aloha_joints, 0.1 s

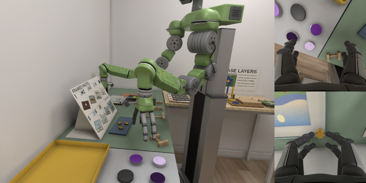R joints 17 28 22 49 141 117 52, 615 -361 50, 7 -2 -100, 32 95 0, 30, tips 18 -23 147, 18 23 147, -18 23 146, -18 -22 146. L joints 31 -25 81 58 63 -151 132, 411 393 139, 0 0 -100, 17 -98 0, 126, tips 18 74 147, 18 -74 147, -18 -74 147, -18 74 147. Torso joints 728. Base. Camera 549 1036 478, -16 -95 -26, -99 15 4
[0.536, -0.436, 1.418, 1.012, 1.097, -2.640, 2.306, 1.00, 0.018, 0.074, 0.147, 0.018, -0.074, 0.147, -0.018, -0.074, 0.147, -0.018, 0.074, 0.147, 0.296, 0.493, 0.387, 0.857, 2.453, 2.045, 0.915, 0.24, 0.018, -0.023, 0.147, 0.018, 0.023, 0.147, -0.018, 0.023, 0.146, -0.018, -0.022, 0.146, 0.728, 0.000, 0.000, 0.000]

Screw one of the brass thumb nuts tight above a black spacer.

[0.536, -0.436, 1.415, 1.015, 1.095, -2.637, 2.304, 1.00, 0.018, 0.074, 0.147, 0.018, -0.074, 0.147, -0.018, -0.074, 0.147, -0.018, 0.074, 0.147, 0.299, 0.485, 0.414, 0.829, 2.494, 2.041, 0.417, 0.24, 0.018, -0.023, 0.147, 0.018, 0.023, 0.147, -0.018, 0.022, 0.147, -0.018, -0.022, 0.146, 0.729, 0.000, 0.000, 0.000]
